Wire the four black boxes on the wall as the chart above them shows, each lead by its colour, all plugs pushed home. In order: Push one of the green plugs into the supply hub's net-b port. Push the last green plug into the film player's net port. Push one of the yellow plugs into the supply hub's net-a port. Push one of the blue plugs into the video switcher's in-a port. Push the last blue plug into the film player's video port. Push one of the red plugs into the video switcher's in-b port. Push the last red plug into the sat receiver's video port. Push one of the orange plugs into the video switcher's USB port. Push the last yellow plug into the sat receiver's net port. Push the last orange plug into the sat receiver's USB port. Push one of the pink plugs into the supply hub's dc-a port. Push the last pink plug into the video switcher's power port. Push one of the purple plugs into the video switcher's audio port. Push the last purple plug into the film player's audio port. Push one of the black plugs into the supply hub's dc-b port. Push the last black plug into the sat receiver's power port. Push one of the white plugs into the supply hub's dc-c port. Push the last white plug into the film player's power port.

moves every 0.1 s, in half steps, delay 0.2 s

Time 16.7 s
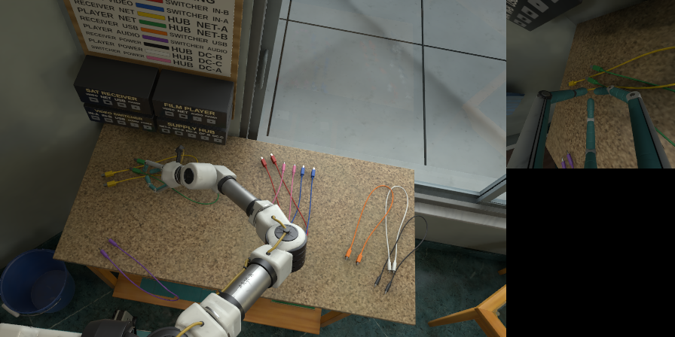C564 R438835408437570534561572466016t500486700i512507700m488507700e539752321

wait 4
Rt500497500
hold
hold
hold
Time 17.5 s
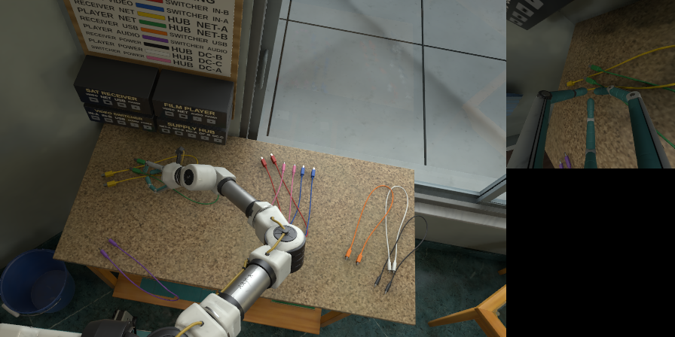C564 R438836408437570535561572466016t500485700i512507700m488507700e538752321

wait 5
R493502505500494500500
R488510510500490500500
R478520521500482500500
R472528528500478500500
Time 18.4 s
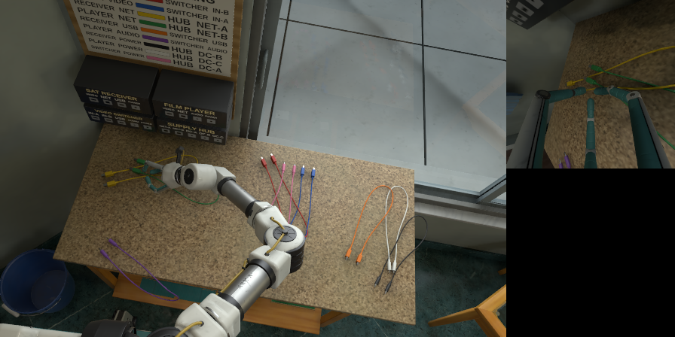C564 R438837408437570534562572467018t500483700i512507700m488507700e538753321

R465532533501476501500
R465534533501476501500
R470532524501480501500
R477528517500486500500
